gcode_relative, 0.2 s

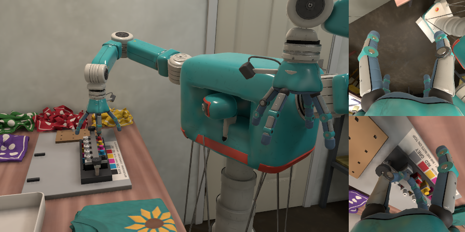R 344 -394 87, 0 -1 -100, 36 93 -1, 6, tips 0 -9 122, 75 0 121, 0 11 122, -76 0 121. L 316 333 302, 1 1 -100, 0 -100 -1, 126, tips 0 73 123, 73 0 123, 0 -73 123, -73 0 123. Base. Camera 817 598 488, -62 -73 -30, -77 64 3

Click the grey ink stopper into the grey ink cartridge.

T1 G91 G1 X-0.4 Y0.3 Z-4.1 A0.0 B0.0 C0.0 S0.0
